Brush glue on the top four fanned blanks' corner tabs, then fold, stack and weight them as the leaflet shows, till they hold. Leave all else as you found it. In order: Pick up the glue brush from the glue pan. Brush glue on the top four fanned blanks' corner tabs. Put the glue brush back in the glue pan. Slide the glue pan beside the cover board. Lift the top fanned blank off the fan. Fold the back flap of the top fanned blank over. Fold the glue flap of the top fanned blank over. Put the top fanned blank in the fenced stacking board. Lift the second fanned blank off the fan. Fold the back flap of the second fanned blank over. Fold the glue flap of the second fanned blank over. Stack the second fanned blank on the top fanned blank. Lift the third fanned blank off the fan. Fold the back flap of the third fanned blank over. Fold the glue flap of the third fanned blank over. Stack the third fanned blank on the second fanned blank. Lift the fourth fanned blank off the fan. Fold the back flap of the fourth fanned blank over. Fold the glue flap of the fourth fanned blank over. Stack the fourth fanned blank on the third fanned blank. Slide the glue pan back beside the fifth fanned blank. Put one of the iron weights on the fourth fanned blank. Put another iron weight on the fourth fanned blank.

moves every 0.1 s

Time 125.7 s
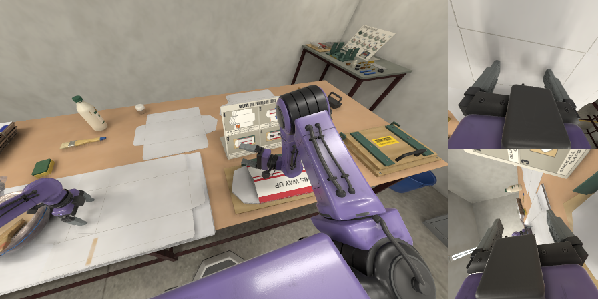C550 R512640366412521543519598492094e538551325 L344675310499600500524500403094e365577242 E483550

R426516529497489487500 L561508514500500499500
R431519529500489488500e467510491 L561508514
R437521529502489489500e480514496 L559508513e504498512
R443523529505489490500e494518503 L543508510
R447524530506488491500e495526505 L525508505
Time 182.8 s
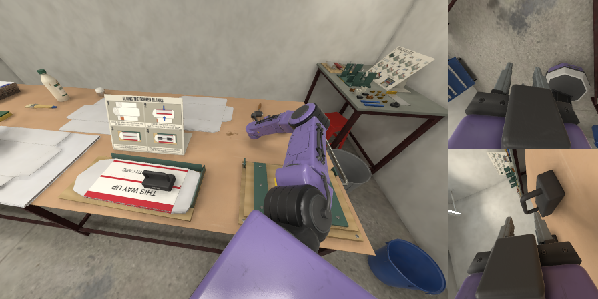C546 R576633444575515564479598501045e561569351 L349636237477594475563535570046e385551177 E450546

R509502507
R518504515
R525506521
R525507523
R523506522
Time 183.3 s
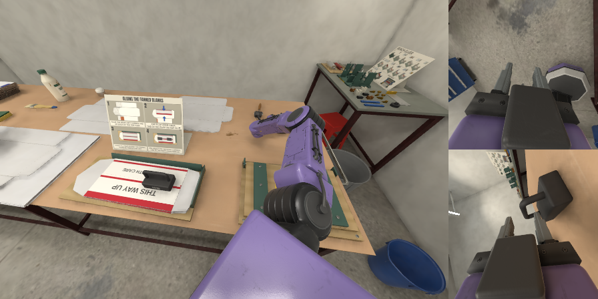C546 R583634449576515564480598501045e558572352 L349636237477594475563535570046e385551177 E450546

R521505520
R521504518
R519504517
R514503512
hold
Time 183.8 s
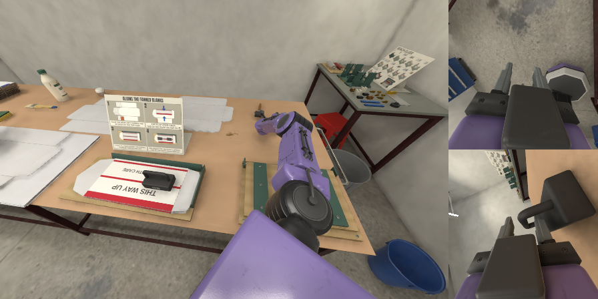C546 R592636457576515564480598501045e553579354 L349636237477594475563534570046e385551177 E450546

hold
hold
R500500500500500500460
R500500500500500500460
R500500500500500500460
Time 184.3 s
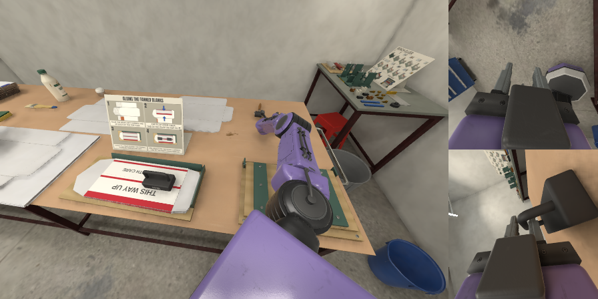C546 R592637457575515564479598501017e553579354 L349636237477594475563535570046e385551177 E450546

hold
hold
hold
hold
hold
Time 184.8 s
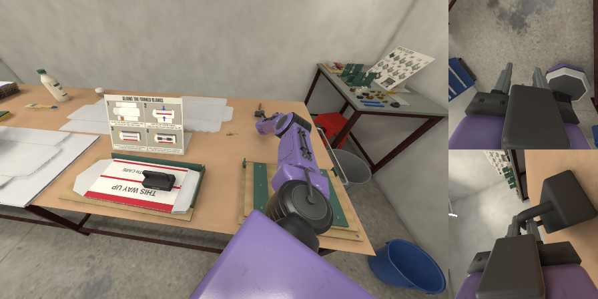C546 R592637457575515564479598501017e553579354 L349636237477594475563535570046e385551177 E450546

R500488500
R499478500
R496466497
R491456492
R483450487
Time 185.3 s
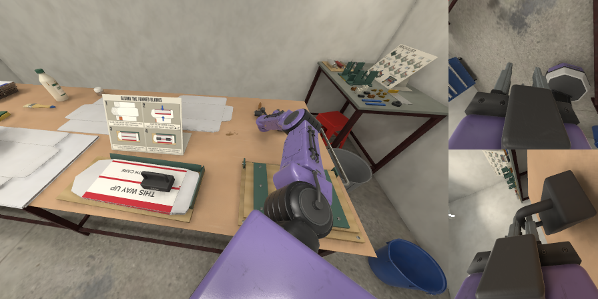C546 R591631455575517563479598499013e558574349 L349636236476594474563535569046e384551175 E450546

R478450483e536496482
R474452483e533504482 Le500499500
R472461486503498499500e522498488 Le500499500
R473468487e504478496
R475471487504497499500e493465501
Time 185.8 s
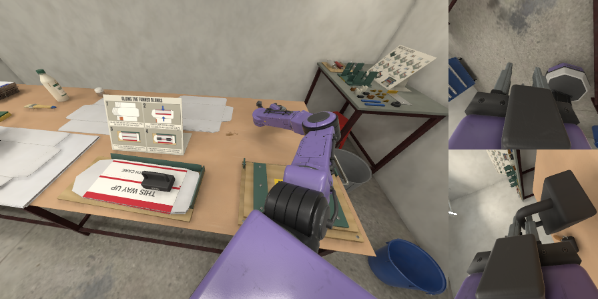C546 R582620450575519564478597498014e569572344 L349636237476594474563535569046e384551176 E450546

R470469482504497498500e486456502
R459468474504496498500e478449502
R448469467504494498500e468441501
R440471463503493499500e459439499
R437473461503492499500e457446497
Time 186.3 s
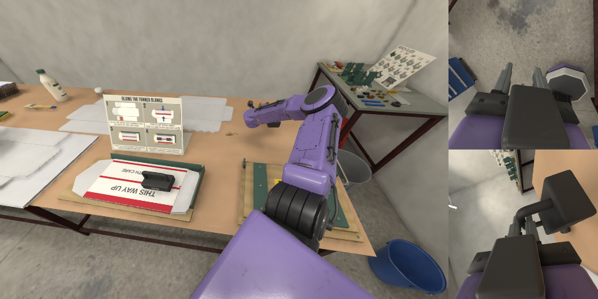C546 R566613441570518569478597497014e561551344 L349636237476594474563535569046e384551176 E450546

R436475461503492499500e462457495
R436475461504492498500
R437476462504492499500
R437476462504491499500
R436476462504491499500
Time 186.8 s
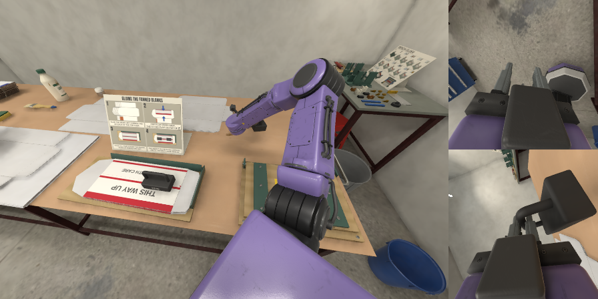C546 R541608425562518576478597494014e549537342 L349636237476594474563535569046e384551176 E450546

R435476462504491499500
R435477462504491499500
R434478463503491499500
R435479463503491499500
R434479465503490500500
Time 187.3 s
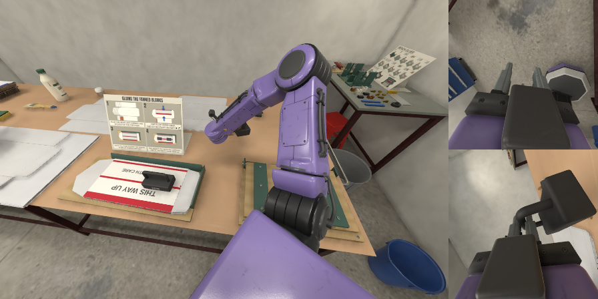C546 R515603411553518583480598492014e537530340 L349636237477594474563535569046e385551176 E450546

R433480465504490500500
R431482467504489500500
R431483468504489500500
R430484470503488500500
R429485471503488500500
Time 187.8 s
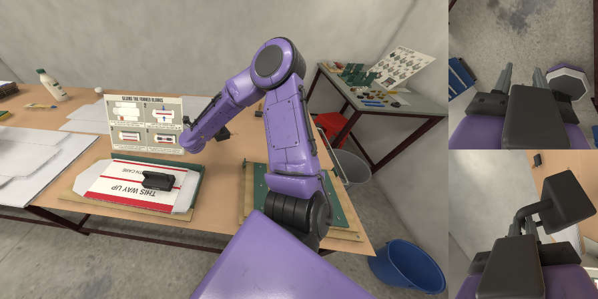C546 R488599398540518590481597489014e522527337 L350636237477594474563535570046e385551176 E450546

R428485472503487500500
R427486473504487500500
R427486473504486500500
R427487474503486500500
R427487473503486501500
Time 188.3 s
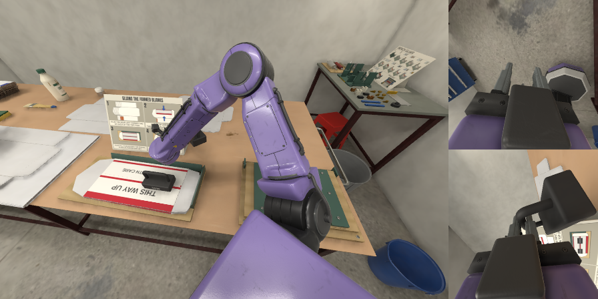C546 R459597389524517596483598486014e506529333 L350637237477594474563535570046e385551176 E450546

R427487474503486501500
R427487473503486501500
R427487473503486500500
R427488473503486501500
R428489473503485501500
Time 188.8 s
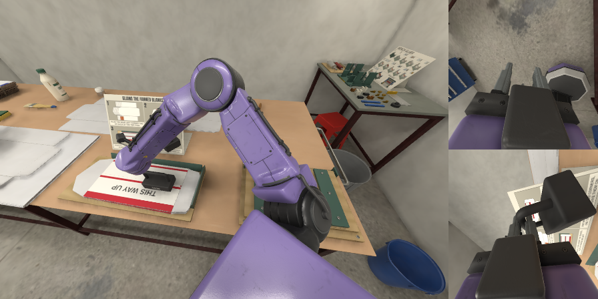C546 R429597379506517598486598484014e492534328 L350637237477594474563535570046e385551177 E450546

R429491473503484501500
R431493473502484501500
R432496474502483501500
R433499474502483501500
R434502474503482501500
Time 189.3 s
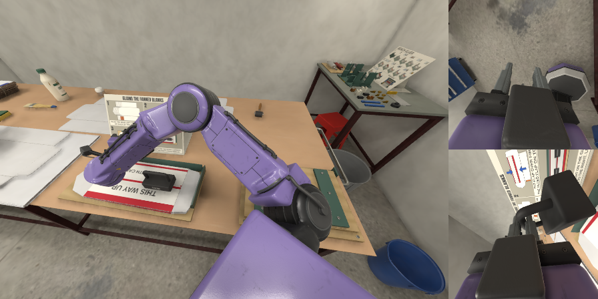C546 R401599370484518597489597480014e480543323 L350637237477594474563535570046e386551177 E450546

R435504474503481501500
R436506474503480502500
R437508474502480502500e481538494
R438508474502481502500
R438508474502481501500
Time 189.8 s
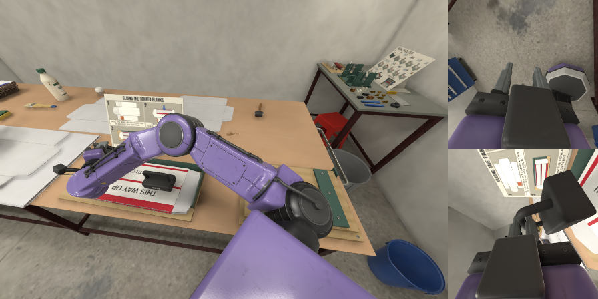C546 R374607361459517589494597478014e471559320 L350637237477594474563535570046e386551177 E450546

R450504479503484501500
R469497485
R489491491502495501500
R500485496
hold
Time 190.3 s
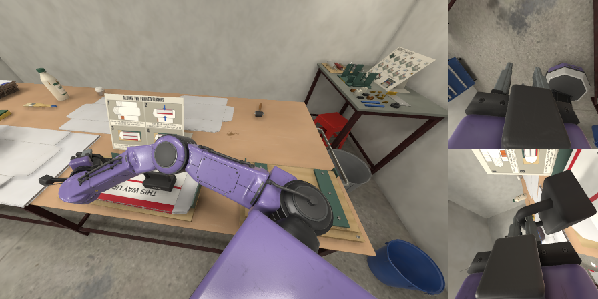C546 R360611356446518583498597478014e468568316 L350637237477594474563534570046e386551177 E450546

hold
R502502499
R501516499
R502526499
R503527499
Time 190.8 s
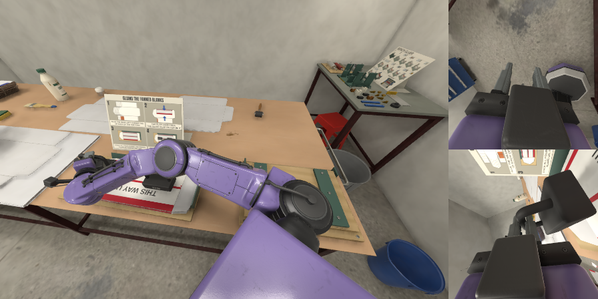C546 R360617356446517583497598478014e467572315 L350637237477594474563534570046e386551177 E450546

R503521498
R503516497
R503511496
R503509497
R503510497
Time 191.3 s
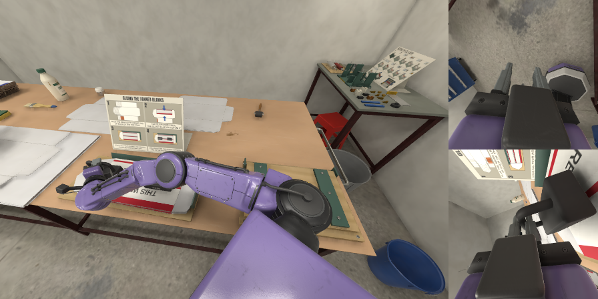C546 R360627356446517583497598478014e466580312 L350637237477594474563534570046e386551177 E450546

R503509497
R503505497
hold
hold
hold
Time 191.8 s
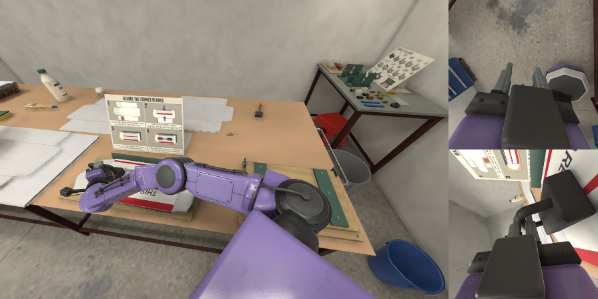C546 R360630357446516583498598480014e465583311 L350637237477594475563534570046e385551177 E450546

hold
R502494499500500500500
hold
hold
hold
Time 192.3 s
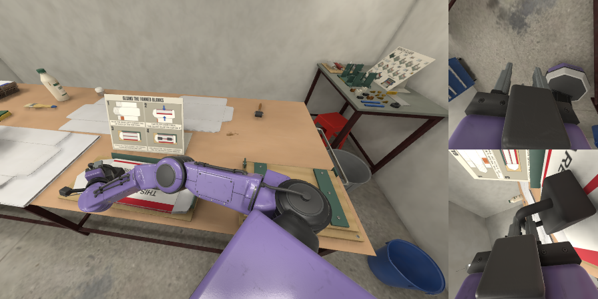C546 R360630356446517582499598479014e465583311 L350637237477594474563534570046e386551177 E450546

R503494498500500500500
hold
hold
hold
R502494498501500500531
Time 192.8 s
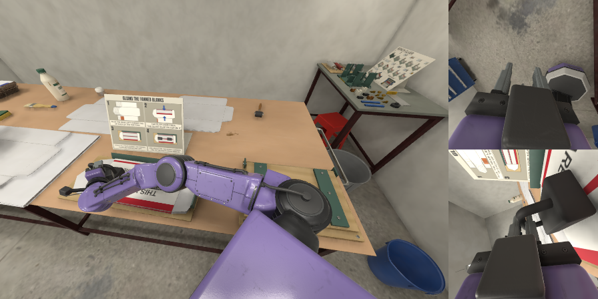C546 R360630356446518582499598478014e465582312 L350637237477594474563534570046e386551177 E450546

R502497498
hold
hold
hold
R504503494500500502500
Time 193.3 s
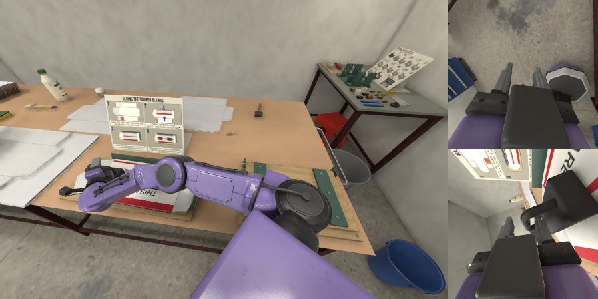C546 R359629357446517582499598479045e465583312 L350637237477594475563535570046e385551177 E450546

R512502483501501503500
R518500474
R521498470
R521491470500500500500
R520484470
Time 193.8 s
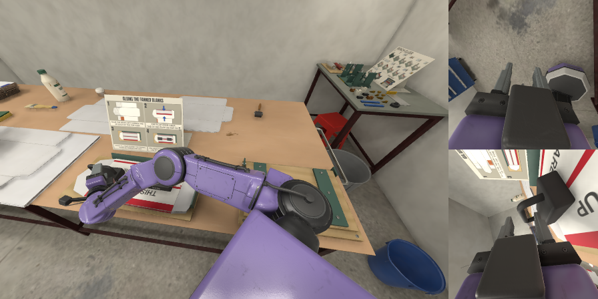C546 R366629347446515583496598480045e465575314 L350637237477594475563534570046e385551178 E450546

R520473470
R521465470
R526464468500499500500
R532470465500498500500
R540480461500497500500
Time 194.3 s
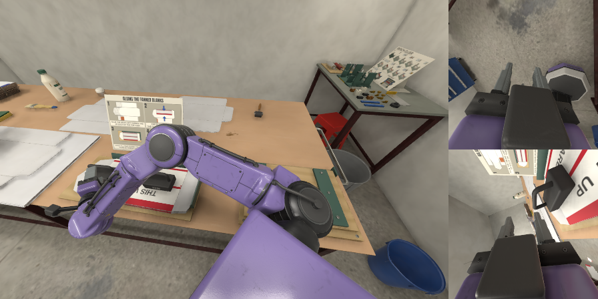C546 R375616335444515582496598480045e468557314 L350637237477594475563534570046e385551178 E450546

R545488457500497500500
R549494455500496499500
R550496455500496499500
R541497464500497499500
R526498478500498500500
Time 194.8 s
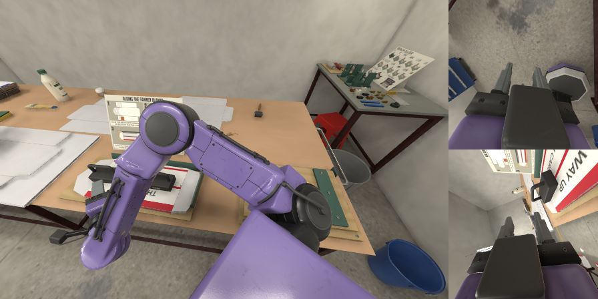C546 R394613317439515578498598479045e472543310 L350636237477594475563534570046e385551178 E450546

hold
hold
hold
L500500500
hold
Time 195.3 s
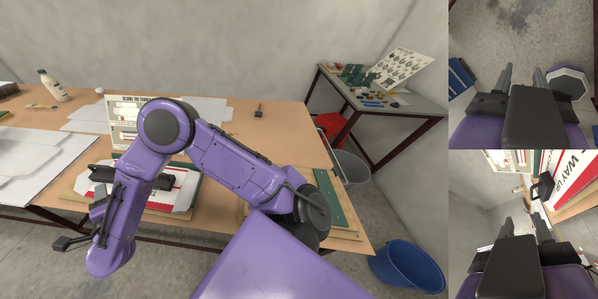C546 R397613314439515578498598479045e472542309 L350637237477594475563534570046e385551178 E450546

hold
R500501501
R499503502
hold
hold
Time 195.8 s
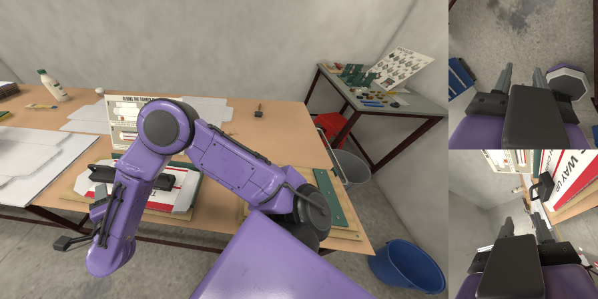C546 R397613315439515578498598479045e472542309 L350637237477594475563534570046e385551178 E450546

hold
hold
hold
hold
hold
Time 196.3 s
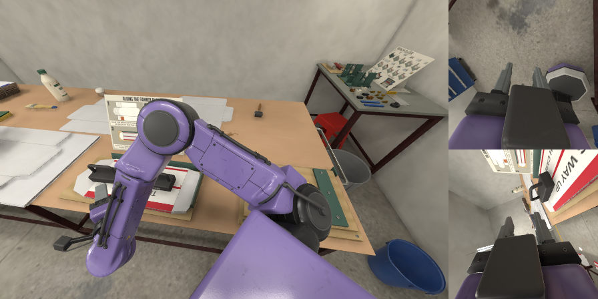C546 R397613315439515578498598479045e472542309 L350637237477594475563534570046e385551178 E450546

hold
hold
hold
hold
hold
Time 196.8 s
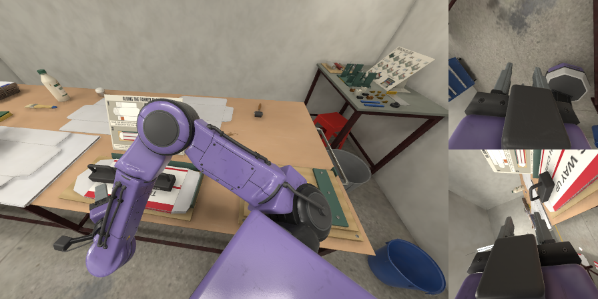C546 R397613315439515578498598479045e472542309 L350637237477594475563534570046e385551178 E450546

hold
hold
hold
hold
hold
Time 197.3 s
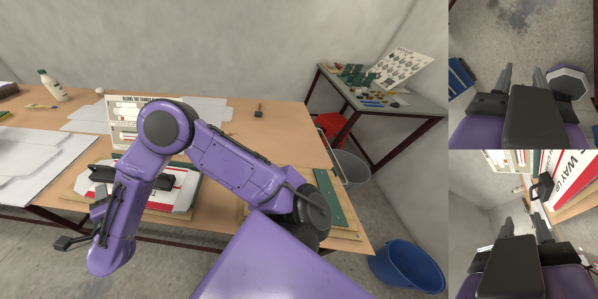C546 R397613315439515578498598479045e472542309 L350637237477594475563534570046e385551178 E450546

hold
hold
hold
hold
hold
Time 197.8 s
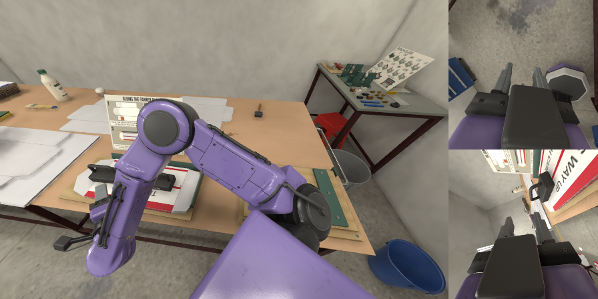C546 R397613315439515578498598479045e472542309 L350637237477594475563534570046e385551178 E450546

hold
hold
hold
hold
hold
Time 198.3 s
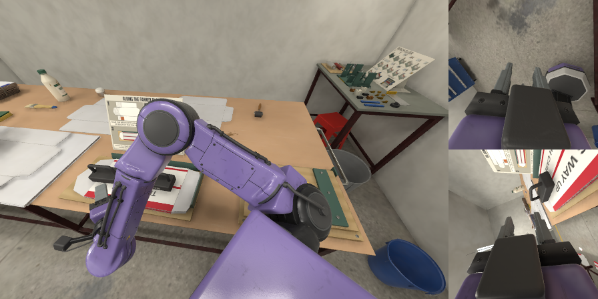C546 R397613315439515578498598479045e472542309 L350637237477594475563534570046e385551178 E450546

hold
hold
hold
hold
hold
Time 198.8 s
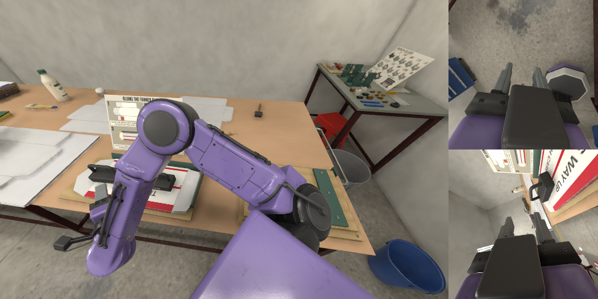C546 R397613315439515578498598479045e472542309 L350637237477594475563534570046e385551178 E450546

hold
hold
hold
hold
hold
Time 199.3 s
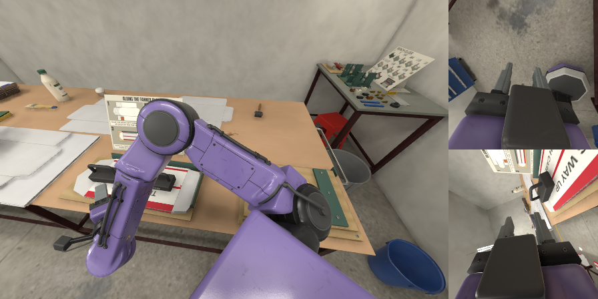C546 R397613315439515578498598479045e472542309 L350637237477594475563534570046e385551178 E450546

hold
hold
hold
hold
hold
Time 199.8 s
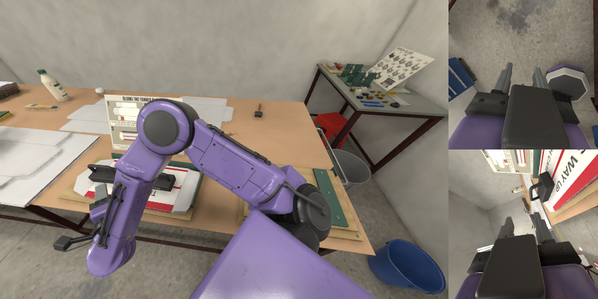C546 R397613315439515578498598479045e472542309 L350637237477594475563534570046e385551178 E450546

hold
hold
hold
hold
hold
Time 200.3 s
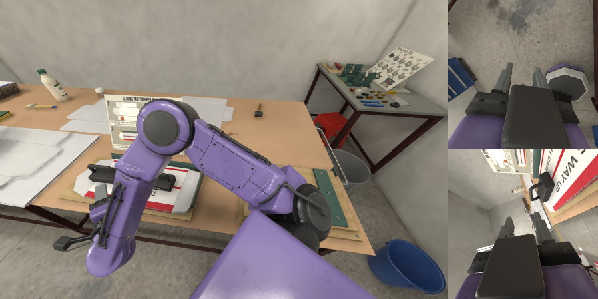C546 R397613315439515578498598479045e472542309 L350637237477594475563534570046e385551178 E450546

hold
hold
hold
hold
hold
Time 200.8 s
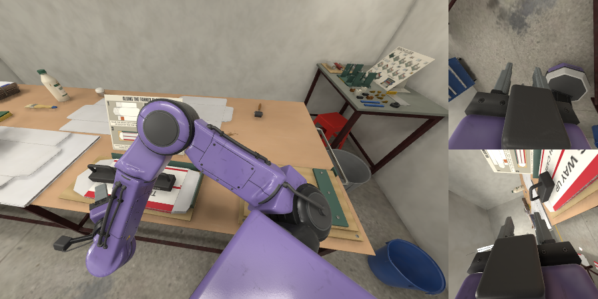C546 R397613315439515578498598479045e472542309 L350637237477594475563534570046e385551178 E450546

hold
hold
hold
hold
hold
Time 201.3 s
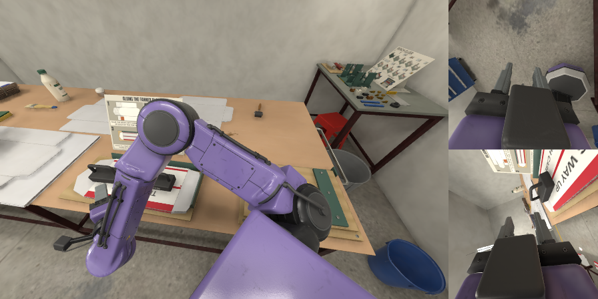C546 R397613315439515578498598479045e472542309 L350637237477594475563534570046e385551178 E450546

hold
hold
hold
hold
hold
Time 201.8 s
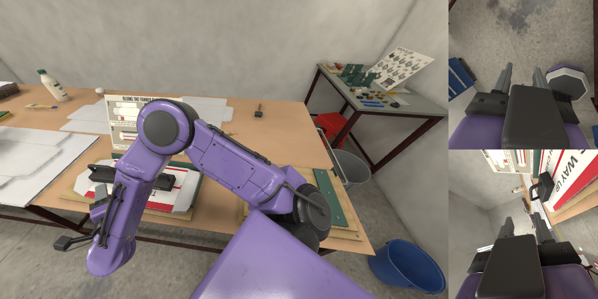C546 R397613315439515578498598479045e472542309 L350637237477594475563534570046e385551178 E450546

hold
hold
hold
hold
hold
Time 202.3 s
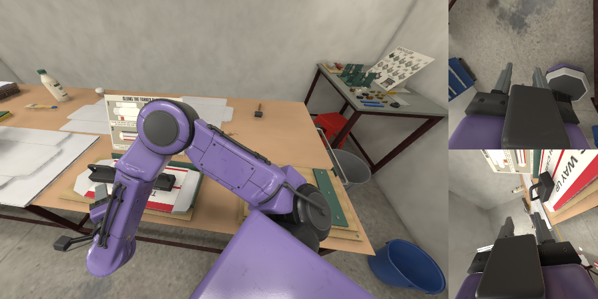C546 R397613315439515578498598479045e472542309 L350637237477594475563534570046e385551178 E450546

hold
hold
hold
hold
hold
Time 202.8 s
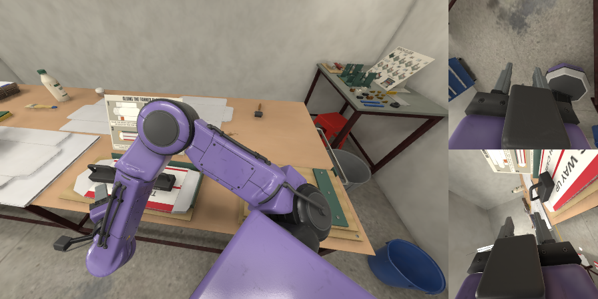C546 R397613315439515578498598479045e472542309 L350637237477594475563534570046e385551178 E450546

hold
hold
hold
hold
hold
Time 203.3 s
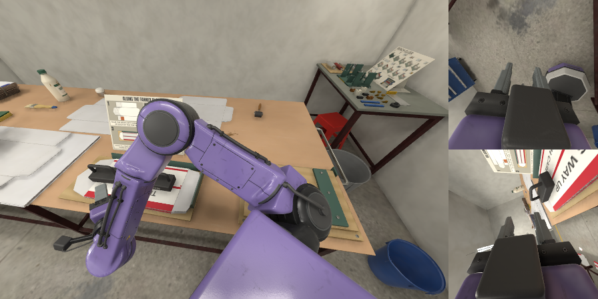C546 R397613315439515578498598479045e472542309 L350637237477594475563534570046e385551178 E450546

hold
hold
hold
hold
hold
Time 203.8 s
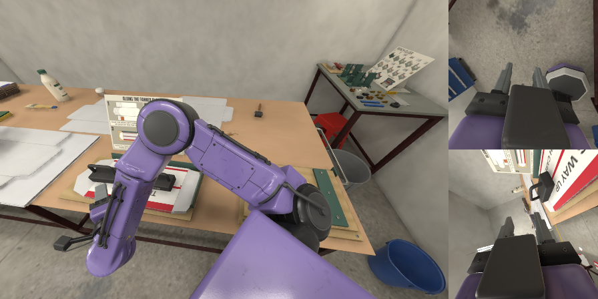C546 R397613315439515578498598479045e472542309 L350637237477594475563534570046e385551178 E450546

done
